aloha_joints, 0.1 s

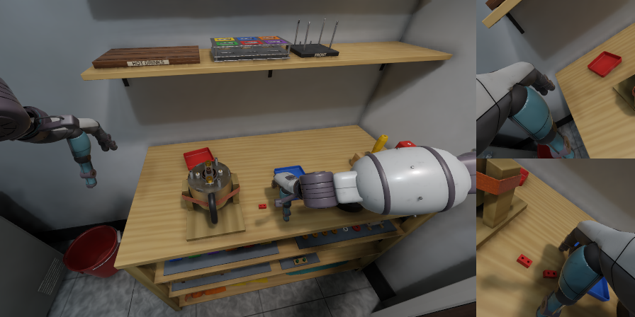R joints 111 66 -118 132 24 -61 90, 581 -240 38, 5 0 -100, 100 0 5, 84, tips 21 -13 152, 21 127 153, 9 55 92. L joints 114 73 -84 129 62 -74 60, 631 292 276, 0 0 -100, -100 0 0, 119, tips 22 14 152, 30 -130 154, 6 -130 154. Torso joints 472. Base. Head -10 42. Camera 203 -14 620, 73 -13 -67, -17 -99 0
[1.992, 1.271, -1.474, 2.245, 1.086, -1.294, 1.039, 1.00, 0.022, 0.014, 0.152, 0.030, -0.130, 0.154, 0.006, -0.130, 0.154, 1.940, 1.143, -2.061, 2.297, 0.419, -1.070, 1.569, 0.71, 0.021, -0.013, 0.152, 0.021, 0.127, 0.153, 0.009, 0.055, 0.092, 0.472, 0.000, 0.000, 0.000, -0.173, 0.734]

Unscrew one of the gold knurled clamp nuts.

[1.992, 1.272, -1.474, 2.245, 1.086, -1.293, 1.039, 1.00, 0.022, 0.014, 0.152, 0.030, -0.130, 0.154, 0.006, -0.130, 0.154, 1.958, 1.142, -2.048, 2.309, 0.450, -1.080, 1.548, 0.66, 0.021, -0.008, 0.153, 0.021, 0.122, 0.154, 0.009, 0.054, 0.092, 0.472, 0.000, 0.000, 0.000, -0.176, 0.734]
